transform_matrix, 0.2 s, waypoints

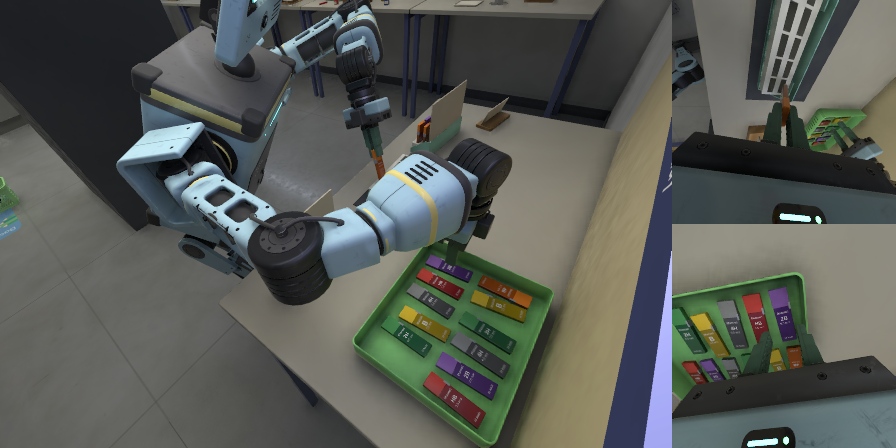R 589 -292 72, -1 0 -100, 49 87 -1, 35. L 425 -15 133, 22 -38 -90, 83 -42 38, 8. Base. Camera 459 -692 582, -18 67 -72, 98 11 -13
right matrix: -0.873 0.487 -0.010 0.589 0.487 0.873 -0.001 -0.292 0.008 -0.006 -1.000 0.072; gripper: 0.035
left matrix: 0.519 0.826 0.218 0.425 0.825 -0.418 -0.380 -0.015 -0.223 0.378 -0.899 0.133; gripper: 0.008
base: 0.000 0.000 0.000

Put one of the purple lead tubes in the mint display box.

right matrix: -0.873 0.486 0.026 0.589 0.487 0.872 0.050 -0.292 0.002 0.057 -0.998 0.066
left matrix: 0.519 0.827 0.218 0.425 0.825 -0.417 -0.381 -0.016 -0.224 0.377 -0.899 0.129; gripper: 0.006
